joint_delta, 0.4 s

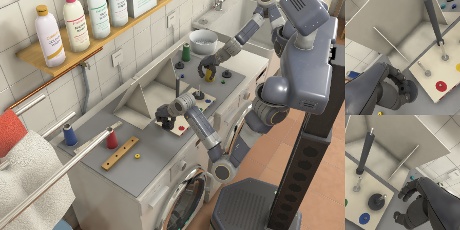R joints 56 96 -107 125 46 -70 93, 432 -198 143, 0 0 -100, 98 -19 0, 31, tips 15 24 124, 24 69 125, 6 69 125, -10 41 65, -22 39 59. L joints 44 33 -56 106 31 -85 2, 499 153 111, 0 -1 -100, -92 40 0, 14, tips 15 -32 125, 24 -62 126, 7 -60 126, -10 -41 58, -22 -41 53. Torso joints 634. Base. Camera 68 1162 1229, 27 -66 -70, -93 -38 0

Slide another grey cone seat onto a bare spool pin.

R679503449560442513542501t500500500i500499500m500499500r500500500l501500501 L366592520489491447639486t501484495i499508498m499508497r500499498l500499498 B500500500
